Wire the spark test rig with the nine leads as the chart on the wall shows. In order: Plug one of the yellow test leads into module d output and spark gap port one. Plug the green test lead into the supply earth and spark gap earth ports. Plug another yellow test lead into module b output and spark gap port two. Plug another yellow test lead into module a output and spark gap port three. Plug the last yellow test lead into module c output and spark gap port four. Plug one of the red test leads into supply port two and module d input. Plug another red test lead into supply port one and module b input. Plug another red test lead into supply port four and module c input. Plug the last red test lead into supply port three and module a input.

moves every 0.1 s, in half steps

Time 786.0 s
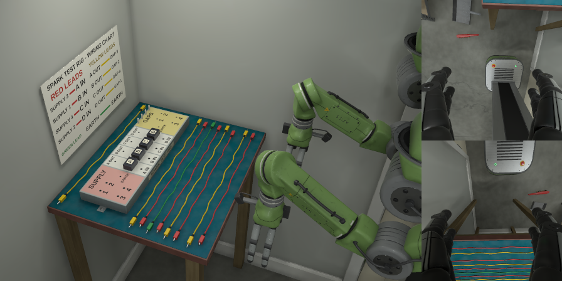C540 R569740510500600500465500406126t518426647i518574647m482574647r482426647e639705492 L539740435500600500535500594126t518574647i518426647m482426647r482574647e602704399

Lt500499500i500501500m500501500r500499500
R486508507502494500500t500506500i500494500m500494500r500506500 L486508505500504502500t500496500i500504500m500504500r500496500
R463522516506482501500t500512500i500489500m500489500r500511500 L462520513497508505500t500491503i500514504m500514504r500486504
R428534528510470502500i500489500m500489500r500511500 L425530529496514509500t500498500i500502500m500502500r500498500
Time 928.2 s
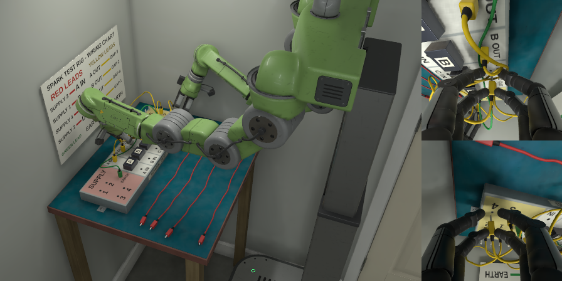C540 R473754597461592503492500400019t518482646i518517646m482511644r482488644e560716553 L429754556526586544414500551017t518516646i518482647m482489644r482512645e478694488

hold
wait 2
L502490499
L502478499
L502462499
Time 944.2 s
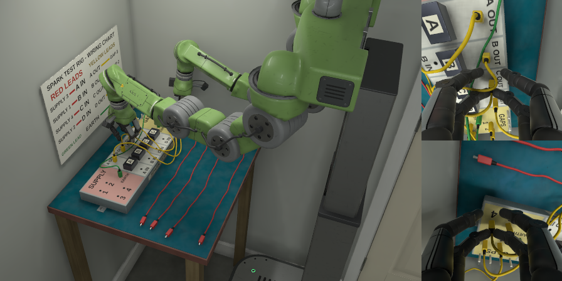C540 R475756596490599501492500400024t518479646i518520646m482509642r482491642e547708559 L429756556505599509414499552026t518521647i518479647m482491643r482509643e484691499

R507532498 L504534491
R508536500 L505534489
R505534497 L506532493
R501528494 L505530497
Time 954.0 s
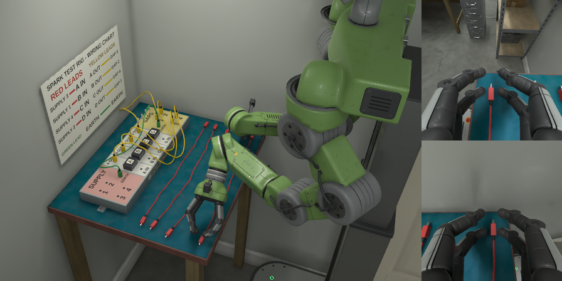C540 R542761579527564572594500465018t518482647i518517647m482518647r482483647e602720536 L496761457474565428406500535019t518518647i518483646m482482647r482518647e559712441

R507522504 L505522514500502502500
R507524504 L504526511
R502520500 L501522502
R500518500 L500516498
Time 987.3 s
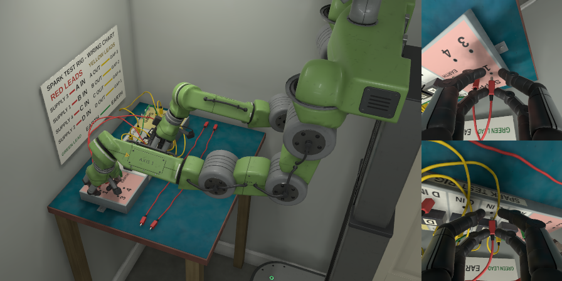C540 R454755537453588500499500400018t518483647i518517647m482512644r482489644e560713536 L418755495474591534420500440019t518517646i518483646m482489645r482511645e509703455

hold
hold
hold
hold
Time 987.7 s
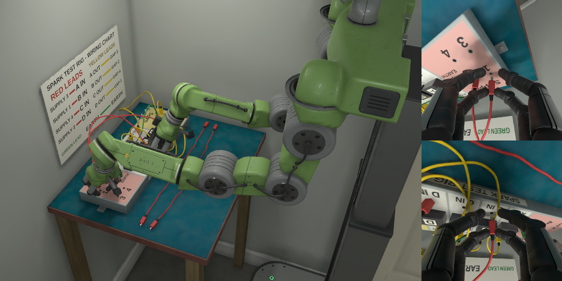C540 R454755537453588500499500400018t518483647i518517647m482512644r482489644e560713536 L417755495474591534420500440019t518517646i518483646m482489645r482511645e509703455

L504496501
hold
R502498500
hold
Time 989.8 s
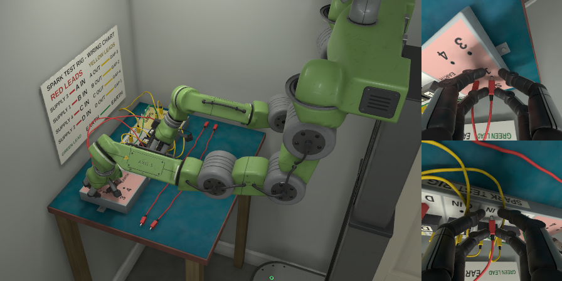C540 R453758537452588499498498400018t518483647i518517647m482512644r482489644e560714537 L417758496475590535420501440019t518517646i518483646m482489645r482511645e508703456

R506506501
R504504501 L504504499
hold
hold
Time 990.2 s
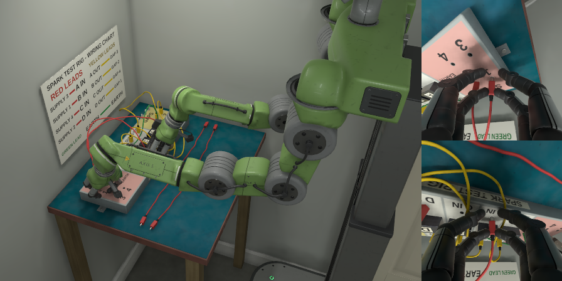C540 R453758537452588499498498400018t518483647i518517647m482512644r482489644e560714537 L417759496475590535420501440019t518517646i518483646m482489645r482511645e508704456

L502502499
hold
hold
R504502499498500489500 L505502497495500495500
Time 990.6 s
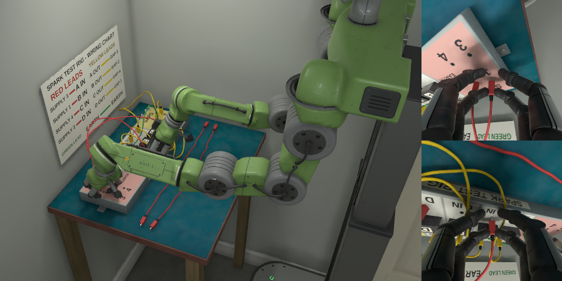C540 R453758537452588499498498400018t518483647i518517647m482512644r482489644e560714537 L417759496475590535420501440019t518517646i518483646m482489645r482511645e508704456

R506502499498500481500 L508502494488500491500
R506502501498500473500 L508502494482500488500
R506502501499500469500 L507502496479500485500
R506502501499500469500 L504500499479500485500
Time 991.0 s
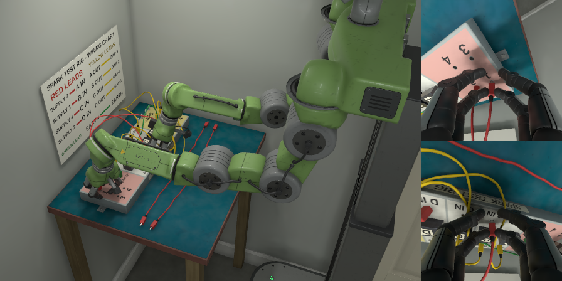C540 R455758538468595499498498400018t518483647i518517647m482512644r482489643e552708537 L419759494482595525420501439019t518517646i518483646m482489645r482511645e504699458

R504502499498500473500 L502502499481500485500
R504506499499500487500 L504506499491500494500
R504508501500500502500 L504510499502500500500
L504508499505500503500
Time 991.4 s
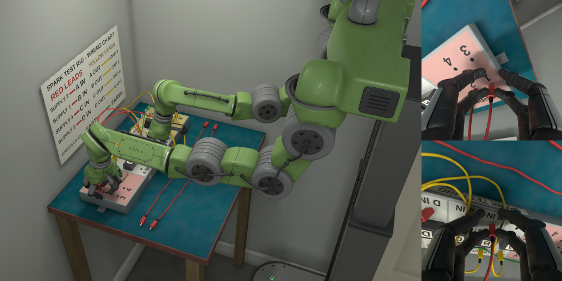C540 R455758538476597498498498400018t518483647i518517647m482512644r482489643e547705537 L419759494487597520421502439019t518517646i518483646m482489645r482511644e501696460

R504508499
hold
hold
hold
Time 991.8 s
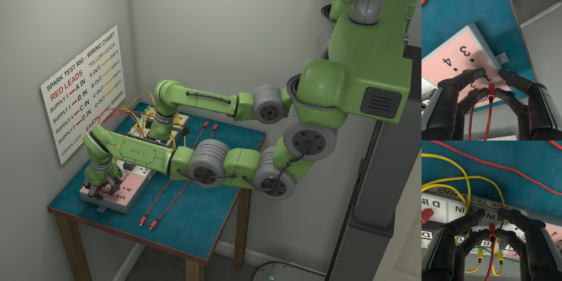C540 R455759537475597498497498400018t518483647i518517647m482512644r482489643e547705537 L419759494486597521421502439019t518517646i518483646m482489645r482511644e502697460

hold
hold
hold
R502502500t500497500i500503500m500510503r500488504 L504500501m500508497r500492497
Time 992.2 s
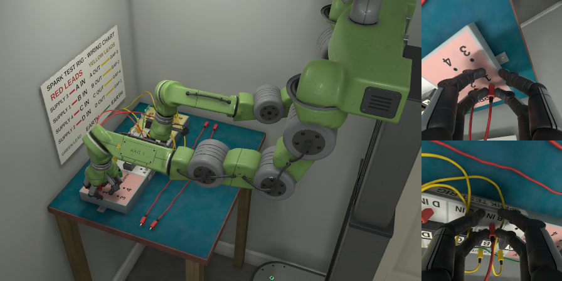C540 R455759537475597498497498400018t518483647i518517647m482512644r482489643e547705537 L419759494486597521421502439019t518517646i518483646m482489645r482511644e502697460

R502496500501500496500m500512504r500486505 L504496501497500497500m500501500r500499500
R500494500501500494500i500503500m500513504r500485505 L502494500495500497500t500501500i500499500m500499500r500501500
R498490500501500494500m500506501r500494501 L500492502495500497500t500502500i500498500m500499500r500501500
R498488500500498490500m500500499r500501499 L499486504491500494500t500503500i500497500m500498500r500502500
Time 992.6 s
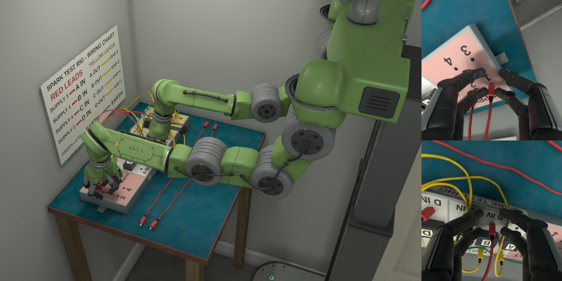C540 R455758538479598499497499400024t518480647i518520647m482523648r482476648e545704537 L419758494488598518421502439020t518518646i518482647m482487645r482513645e501696461

R498484500502498484500m500497499 L499480506485500492500
R496484499502500484500 L499480506485500492500
R496486499501500486500r500502500 L499486506487500493500m500498500r500502500e472474522
R498490500500500492500 L501490502491500494500m500496501r500504501e480484514
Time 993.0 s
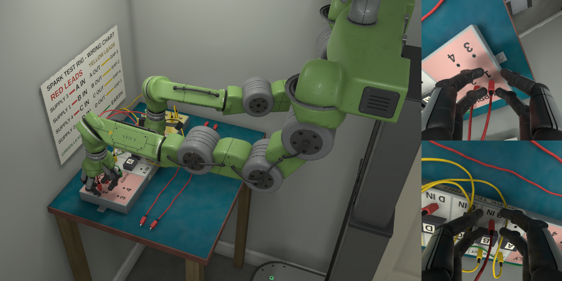C540 R454755537490599500498500400024t518480647i518520647m482521646r482479647e538697537 L418755495494599509421501439025t518520647i518480647m482485645r482514645e495689465

Lm500496501r500505501
Lm500496501
R504498499500500500500 Lr500503501
hold
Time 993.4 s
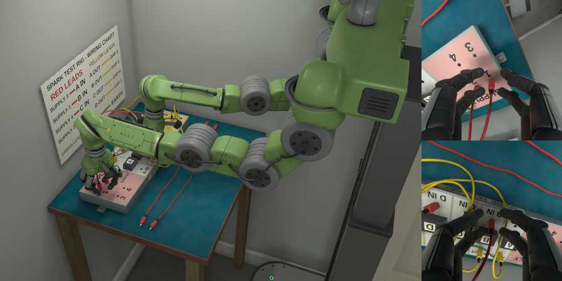C540 R454755537491600500498500400024t518480647i518520647m482520646r482480647e537697536 L418755495495600507421501439025t518520646i518480647m482481646r482519646e494689465

Lm500508501r500493501
Lm500515494r500485494
Lm500515494r500485494
R504498501 L502498500m500515493r500485493
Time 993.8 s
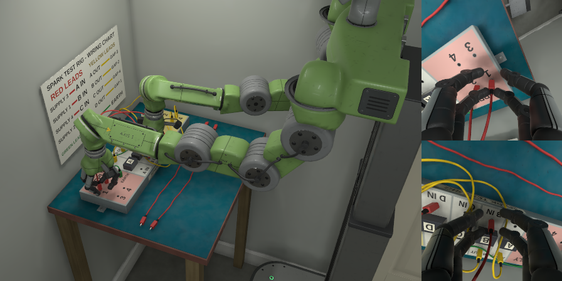C540 R454755537491600500498500400024t518480647i518520647m482520646r482480647e537697536 L418755495495600507421501439025t518520646i518480647m482491644r482510643e494689465

Lm500514493r500486493
Lm500514493
R502498500
hold
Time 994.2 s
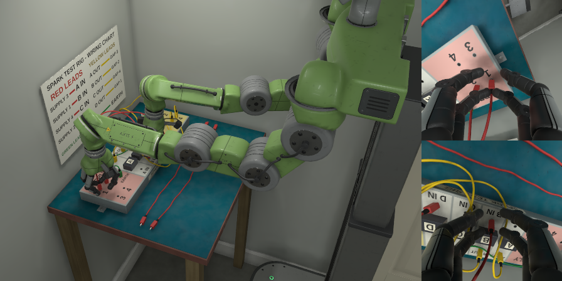C540 R454755537491600500498500400024t518480647i518520647m482520646r482480647e537697537 L418755495495600507421501439025t518520646i518480647m482491643r482509643e494689465

hold
hold
Rm500488497r500513497
Rm500485494r500515494
Rm500485494r500515494
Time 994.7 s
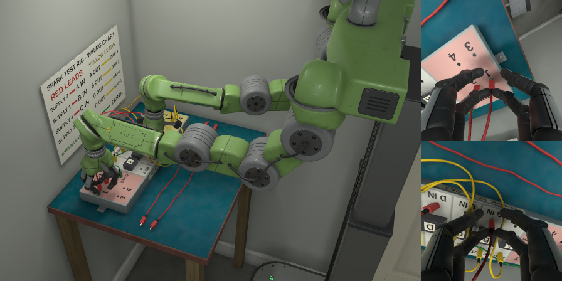C540 R454755537491600500498500400024t518480647i518520647m482510643r482490643e537697537 L418755495495600507421501439025t518520646i518480647m482491643r482509643e494689465

Rm500486493r500515493
Rm500486493r500514493
hold
Rm500486493
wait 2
R506502499 L504502499
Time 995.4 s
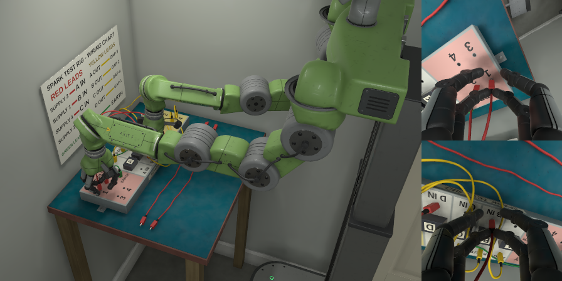C540 R454755537491600500498500400024t518480647i518520647m482509642r482491643e537697537 L418755495495600507421501439025t518520646i518480647m482491643r482509643e494689465

R509506498 L505506497
R509512498 L507512496
R509518498 L507518496
R508524500 L507524496
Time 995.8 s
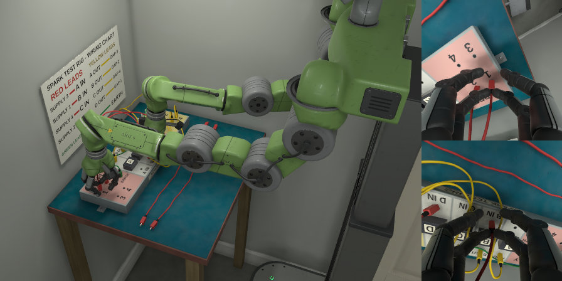C540 R455755537490599500498500400024t518480647i518520647m482509642r482491642e538698536 L418755495494599508421500439025t518520646i518480647m482491643r482509643e495690465

R506528499 L507528496
R508534502 L509532496
R507538504 L511536498
R504534501 L504530501
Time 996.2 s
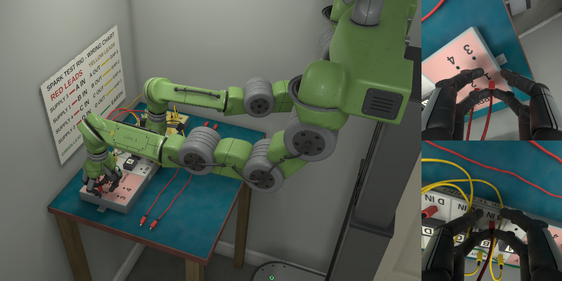C540 R455757537488599500498500400024t518480647i518520647m482509641r482491641e539699537 L419757495493599509421500439025t518520646i518480647m482491642r482509642e495691465

R503530497 L500530500
R505528495 L501528496
R510526494 L504524493
R507516498 L503514495
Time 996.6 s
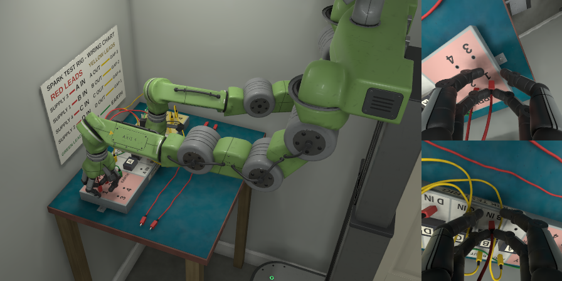C540 R455757537488599500498500400024t518480647i518520647m482509641r482491641e538699536 L418757495493599509421500439025t518520646i518480647m482491642r482509642e495691465

R502504500 L502504500
R500496500 L501496502
R500490500 L501490502
L502490500
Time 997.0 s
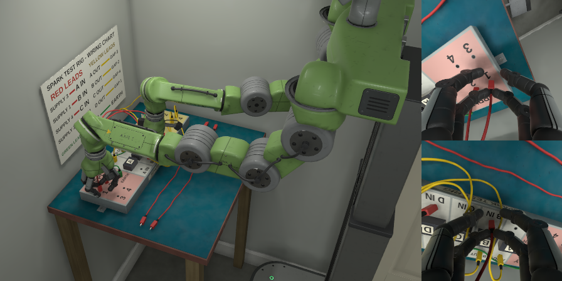C540 R454756537491600500498500400024t518480647i518520647m482509642r482491643e537698536 L418756495495600508421501439025t518520646i518480647m482491643r482508643e494690465

R504494499 L504494501
R506502499 L506500499500500502500
R506510499r500514493 L506508499
R506510499
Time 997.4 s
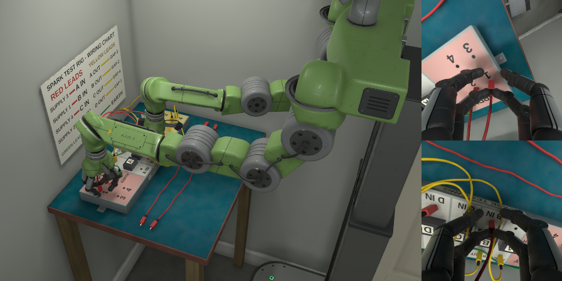C540 R454756537491600500498500400024t518480647i518520647m482509642r482491642e538698536 L418756495494600508421500439025t518520646i518480647m482491643r482508643e495690465

L504508499
hold
hold
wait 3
Rt500501500i500499500m500507504r500493504 Lm500493504r500507504
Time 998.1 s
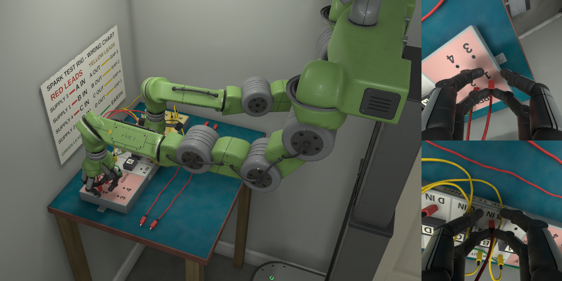C540 R454756537490600500498500400024t518480647i518520647m482509642r482491642e538698536 L418756495494600508421500439025t518520646i518480647m482491643r482508643e495690465

R502508500t500505498i500493498m500502502r500498502 L502508500t500496499i500506498m500498502r500502502
R502506500t500509497i500487496m500496500r500504500 Lt500492497i500512496m500505499r500496499
R502502500t500509497i500486495m500491497r500508497 L502502500t500493498i500510497m500506498r500494498
Rt500498502i500503502m500507503r500493503 L504498499t500501501i500498502m500494502r500507502
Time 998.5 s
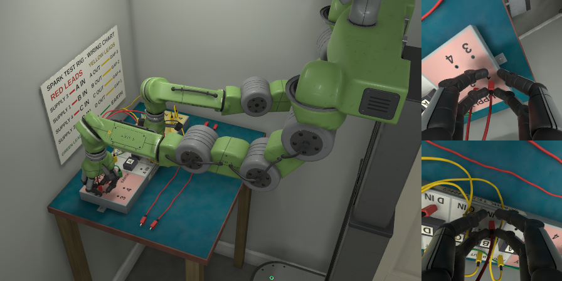C540 R454757537491600500498500400006t518488644i518510643m482510644r482489644e537698537 L418757495495600507421500439009t518514644i518488644m482488645r482511644e495690465

R504498501m500510503r500491503 L504496499i500494503m500493502r500508503
R504492501m500511503r500490503 L504490501m500492503r500509503
R504484501m500505501r500495501 L504484501m500496501r500504501
R504478499i500501500m500500499r500501500 L504482499m500499500r500500499
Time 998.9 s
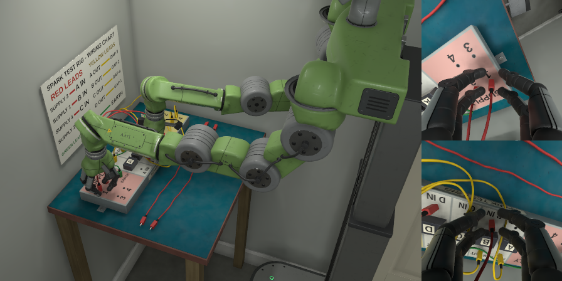C540 R454755537491600500498500400018t518483647i518517647m482520647r482480647e538697537 L418755495495600507421500439018t518518646i518483647m482481647r482519647e495689465

R507474498m500498500 L507480498498502500500m500502499r500499499
R509458498500498498500m500498500 L509468498498504500500
R514446501503496497500m500499500 L511458496496506501500m500501500
R523440508505492495500 L518458492490510500500
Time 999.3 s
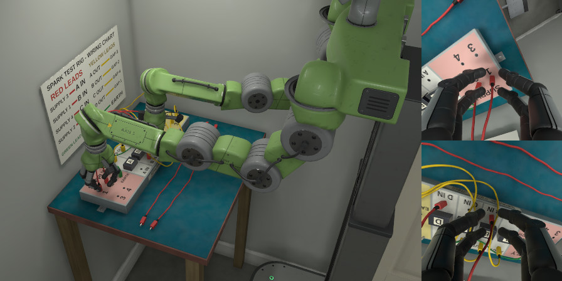C540 R456747537492600501499501400019t518483647i518517647m482518647r482482647e538693536 L419749494495600506419499441019t518518646i518483647m482482647r482518646e496687465

R533446518506488491500 L526462486484514498500
R544460533510482486500 L536474480476520496500
R555478546513476480500 L544488478470526497500
R561490554514470477500 L549498475466530496500
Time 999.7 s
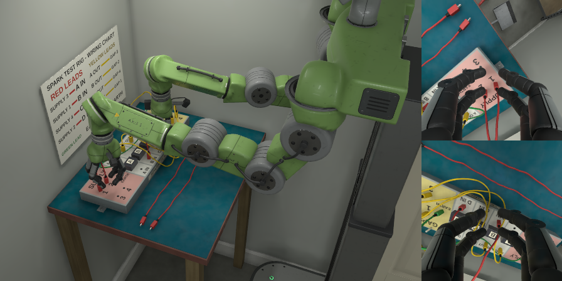C540 R464738544500600508512508401019t518483647i518517647m482518647r482483647e541689537 L426744490496599491412492454019t518518646i518483647m482482647r482518646e500686467

R564496559514468475500 L554502472465534494500
R566498561517468473500 L555504470463534493500
R568500559517468473500 L555506470460534495500
R566498559517468473500 L555508470462534495500
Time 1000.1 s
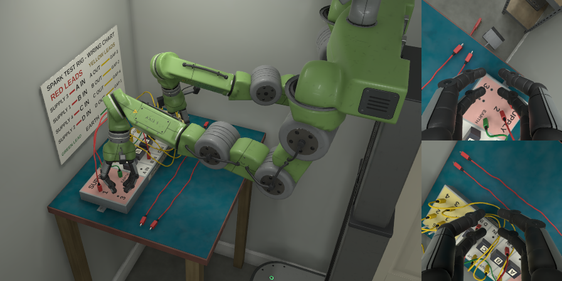C540 R477738557514597520537514408019t518483647i518517647m482518647r482483647e545689539 L436744484495594466403487480019t518518646i518483647m482482647r482518646e509691469

R566500559517468473500 L556508472462534495500
R562508558519468474500e524510504 L551512475464530496500
R558518559519466472500e512502501 L547516476466528496500e541542500
R553530560519464472500 L542522481472524495500
